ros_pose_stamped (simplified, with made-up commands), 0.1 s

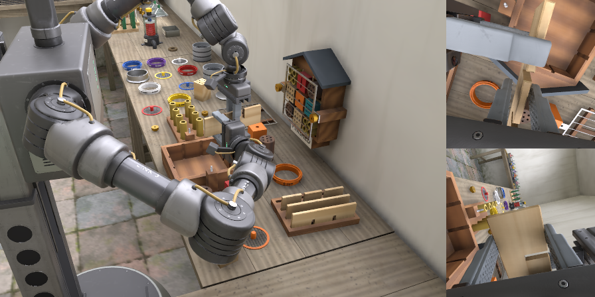R 448 -17 1010, -25 97 0, 0 0 100, 59. L 502 0 1017, 0 0 -100, -25 97 0, 23. Base. Camera 231 -1013 1585, 19 82 -54, 97 -23 0
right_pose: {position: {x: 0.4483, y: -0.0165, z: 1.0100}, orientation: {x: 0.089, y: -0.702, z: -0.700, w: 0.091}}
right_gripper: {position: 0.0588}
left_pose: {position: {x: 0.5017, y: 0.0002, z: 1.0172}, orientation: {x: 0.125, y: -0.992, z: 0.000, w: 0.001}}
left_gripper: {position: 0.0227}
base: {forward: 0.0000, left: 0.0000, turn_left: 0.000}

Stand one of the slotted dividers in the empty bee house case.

right_pose: {position: {x: 0.4486, y: -0.0165, z: 1.0099}, orientation: {x: 0.089, y: -0.702, z: -0.700, w: 0.091}}
right_gripper: {position: 0.0490}
left_pose: {position: {x: 0.5019, y: 0.0002, z: 1.0172}, orientation: {x: 0.125, y: -0.992, z: -0.001, w: 0.002}}
left_gripper: {position: 0.0000}
